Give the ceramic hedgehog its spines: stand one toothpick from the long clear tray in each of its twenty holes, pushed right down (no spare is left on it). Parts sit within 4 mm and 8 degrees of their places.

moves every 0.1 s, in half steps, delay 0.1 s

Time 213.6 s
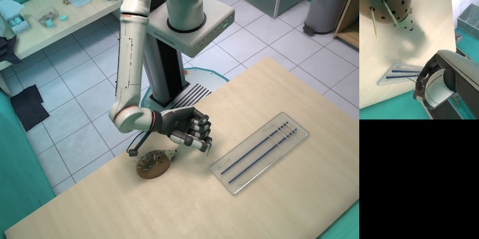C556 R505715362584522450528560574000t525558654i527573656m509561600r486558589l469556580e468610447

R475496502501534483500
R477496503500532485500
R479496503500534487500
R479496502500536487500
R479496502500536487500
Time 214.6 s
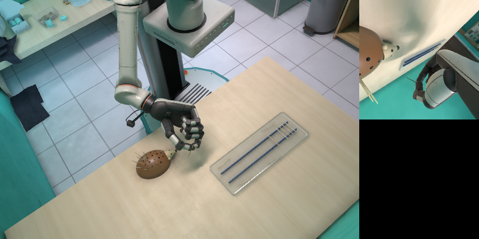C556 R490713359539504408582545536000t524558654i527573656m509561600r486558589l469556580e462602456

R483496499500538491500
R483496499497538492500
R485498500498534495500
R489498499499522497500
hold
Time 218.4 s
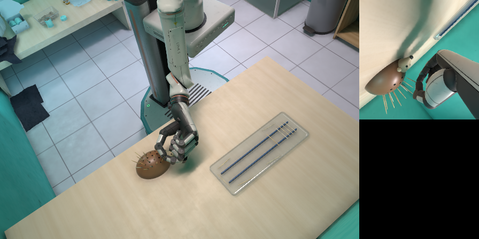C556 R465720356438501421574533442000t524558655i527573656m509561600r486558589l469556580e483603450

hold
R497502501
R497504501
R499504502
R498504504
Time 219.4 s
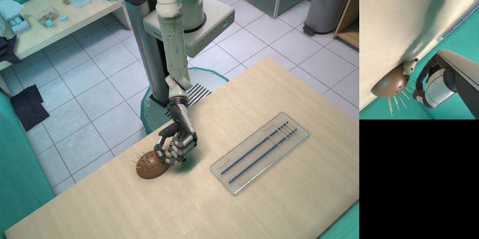C556 R464724356438501421574533442000t524558655i527573656m509561600r486558589l469556580e482606448

R499498502
R502494501
hold
hold
hold
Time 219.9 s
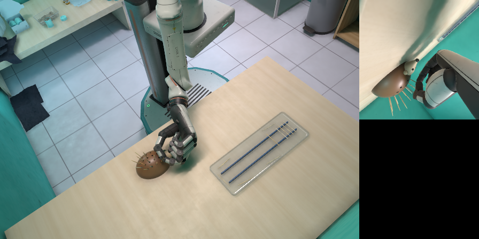C556 R464724356438501421574533442000t524558655i527573656m509561600r486558589l469556580e482606448

hold
Rt501503498
Rt500502499i500499500
Rt500499500i500501500
hold
Rt500498500i500502500
Rt500497500i500503500
Rt500495500i499506500m500500501r500500501l500500501
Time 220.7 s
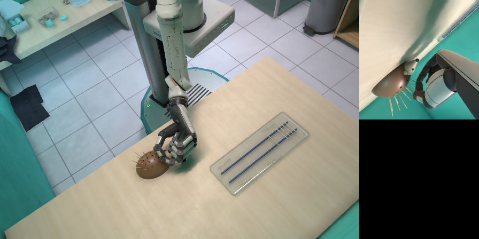C556 R464724356438501421574533442000t524557655i527574656m509562600r486558589l469556580e482606448

Rm500500503r500500503l500500502
Rl500500502
Rm500500503r500500503l501500502
Rm499500503r500499502
Rr500499502l501499501
Rl501499501
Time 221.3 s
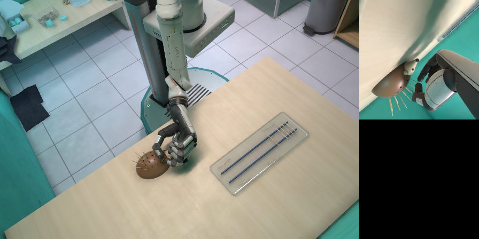C556 R464724356438501421574533442000t524552655i526580656m509561604r486557593l470556583e482606448

R502496501
R504492502
R506484501
R509476500
R510472498i500501500
R510472498
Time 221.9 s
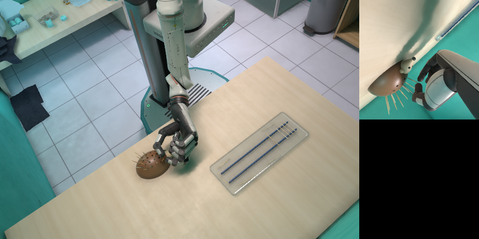C556 R465721356438501421574533442000t524552655i526581656m509561605r486557594l470555584e483604450

R515474500498490499500
R521478507498476499500
R524484511500466500500
R524490511500462500500m499500500
R521494512499460502500i501499500
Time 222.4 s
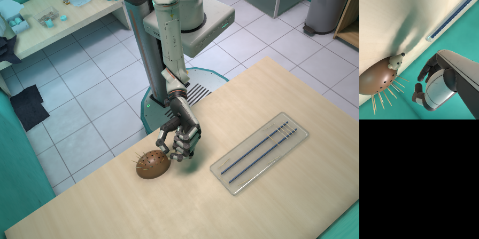C556 R470715356450501413582533453000t524552655i526582656m508561605r486557594l470555584e480599455

R519498511501460503500
R519498511501460503500
R520500509501460503500
R518502508500460504500
R518502508502460505500
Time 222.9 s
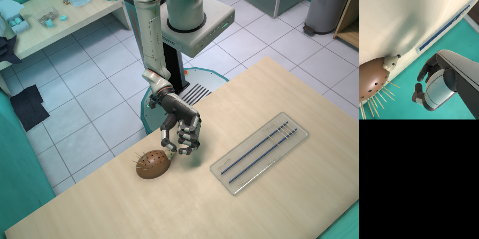C556 R478714358484501401593534486000t524552655i527581656m508561605r486557594l470555584e470599457

R518500508502462505500
R521500507502462505500
R522502506502462505500
R520502505501462507500
R520502505502460510500
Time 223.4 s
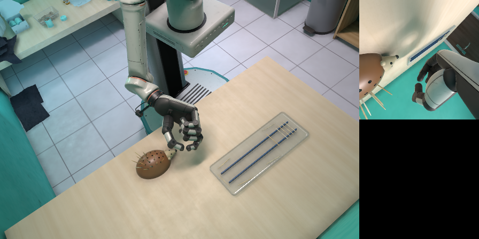C556 R486715360519503402590539519000t524552655i527581656m508561605r486557594l470555584e463601457

R519502507502462510500i499500500m501500500
R522502506502462510500
R522502504501462512500
R523502502501464512500
R522502504501464512500
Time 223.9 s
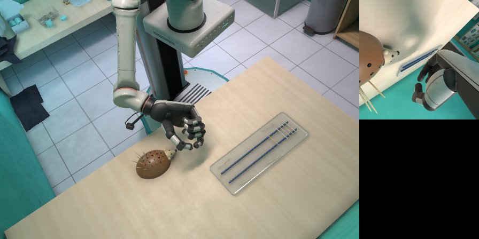C556 R493716362552508415573546549000t524552655i526581656m509561605r486557594l470555584e461605454

R525500503500464513500
R525500503500464515500
R525502503500464515500
R527502504500464515500
R528502502500466515500
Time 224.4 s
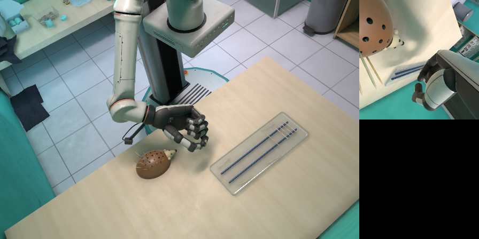C556 R500717364576517437547554570000t524552655i526581656m509561605r486557594l470555584e464608450

R528500502497466516500
R528500502496466518500
R530500503496466518500
R531500503496468518500
R530502503494468517500
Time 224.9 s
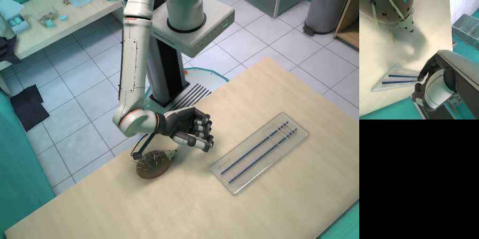C556 R508719366588529463513560579000t524552655i526581656m509561605r486557594l470555584e470612445

R529502504494468517500
R531502505493468519500
R533500504491468520500
R533500504491468520500
R531500503489470519500
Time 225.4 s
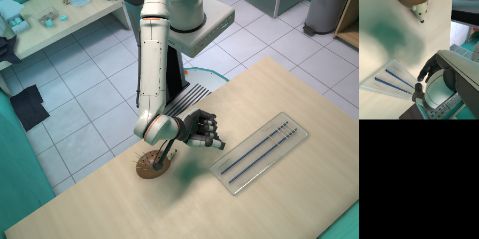C556 R516720368589543489478564573000t524552655i526581656m509561605r486557594l470555584e479613442

R531502505489470519500
R532500506489470519500
R534502507488470521500
R523500506491478516500
R512498503
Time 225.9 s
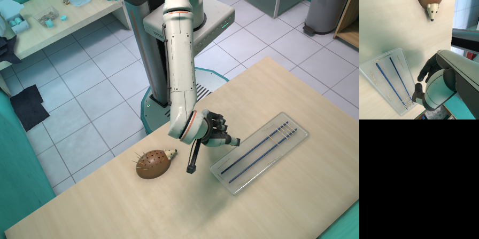C556 R524722370580559509447564556000t524552655i526581656m509561605r486557594l470555584e490613442

R501498503
hold
hold
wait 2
R498498504
hold
